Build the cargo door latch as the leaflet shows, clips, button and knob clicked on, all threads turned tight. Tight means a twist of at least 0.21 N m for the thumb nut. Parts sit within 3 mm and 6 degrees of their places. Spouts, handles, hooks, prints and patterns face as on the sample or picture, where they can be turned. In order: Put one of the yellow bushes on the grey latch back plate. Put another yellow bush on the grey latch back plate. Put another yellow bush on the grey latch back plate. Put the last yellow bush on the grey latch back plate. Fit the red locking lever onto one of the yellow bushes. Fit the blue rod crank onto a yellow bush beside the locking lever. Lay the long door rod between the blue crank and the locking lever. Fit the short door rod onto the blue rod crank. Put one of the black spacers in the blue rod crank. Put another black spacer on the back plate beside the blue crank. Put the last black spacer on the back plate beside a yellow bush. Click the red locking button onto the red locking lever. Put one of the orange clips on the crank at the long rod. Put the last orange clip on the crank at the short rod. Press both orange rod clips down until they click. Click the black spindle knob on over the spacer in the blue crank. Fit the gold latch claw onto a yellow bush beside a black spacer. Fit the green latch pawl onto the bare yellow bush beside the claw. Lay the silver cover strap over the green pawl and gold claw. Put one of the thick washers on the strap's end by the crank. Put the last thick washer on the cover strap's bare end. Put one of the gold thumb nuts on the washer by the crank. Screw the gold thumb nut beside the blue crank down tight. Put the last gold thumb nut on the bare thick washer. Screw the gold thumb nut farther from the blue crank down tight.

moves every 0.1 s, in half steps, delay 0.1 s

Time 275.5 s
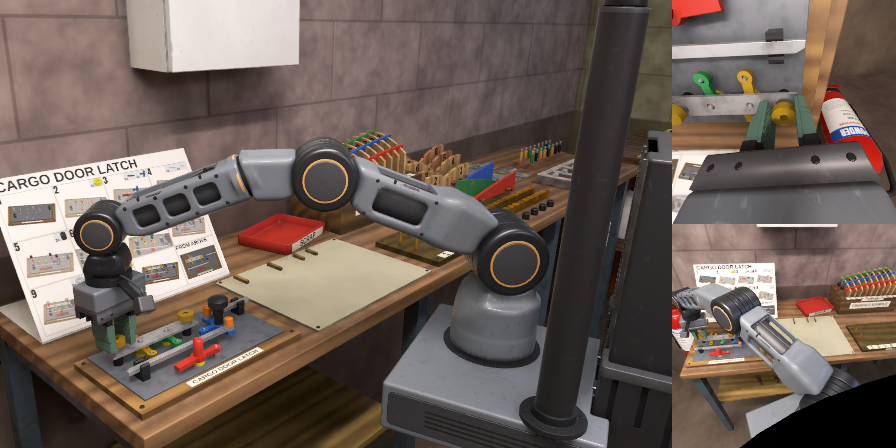C520 R418631463500600500444500417026e499559470

R500500500500612500500
R500500500500616500500
R500500500500618500500
R500500500502616500500
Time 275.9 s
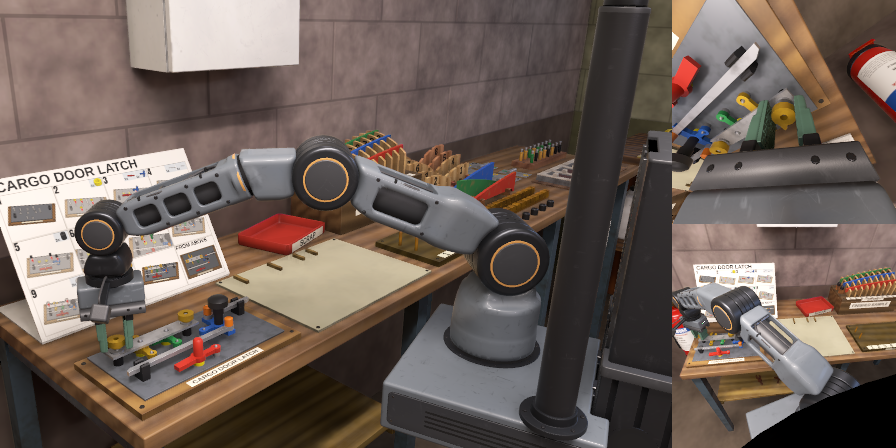C520 R418631463500600499402500482026e500559470

R498500500502616500500
R498500500500616500500
R498500500500616500500
R498500500500618500500
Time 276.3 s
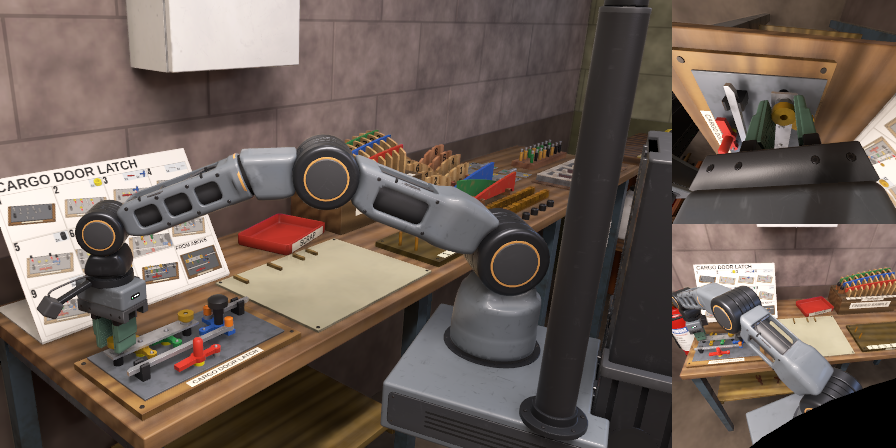C520 R418631463499600499421500561026e500559470

R498500500502616500500
R498500500502618500500
R498500500502616500500
R498500500502618500500
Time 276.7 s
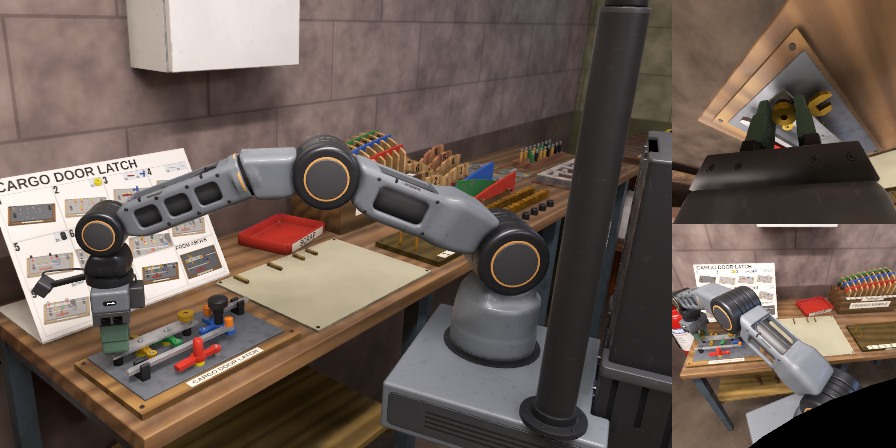C520 R418631463500600500492500600026e500559470

R498500500502616500500
R498500502502616500500
R498500502502616500500
R498500502502616500500
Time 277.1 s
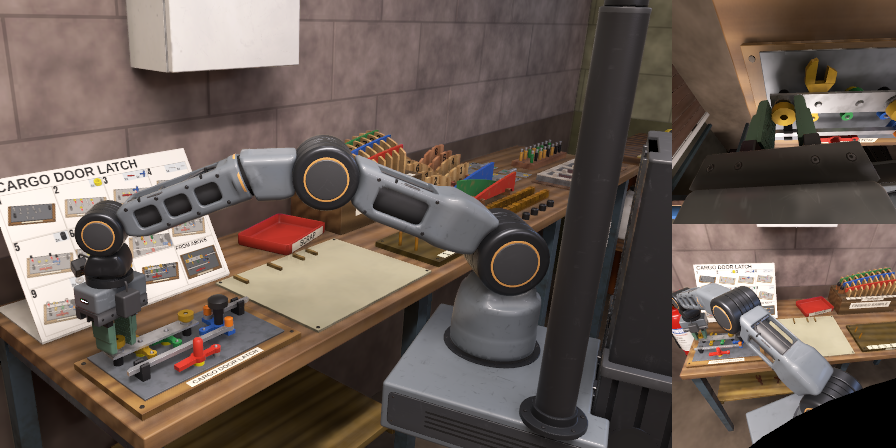C520 R418631463500600500568500573026e500559470

R498500502502618498500
R500500502502618498500
R500500502500616500500
R500500502500614500500
